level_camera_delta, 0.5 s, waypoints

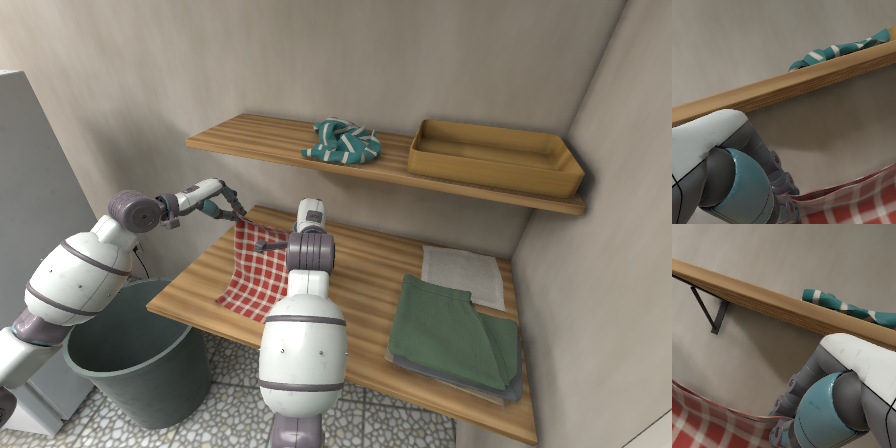R -69 488 676, -15 79 59, 19 -57 80, 0, tips 21 47 154, 31 65 156, 6 64 156. L -266 486 746, 51 78 37, -35 58 -74, 0, tips 23 -47 155, 31 -64 155, 6 -61 154. Base. Camera 1504, 1 57 82, 100 -2 0

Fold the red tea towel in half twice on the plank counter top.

R497483490499500500500t502523492i498483494m501492496 L497483490499500500500t501475491i498515494m500505497 B500500500
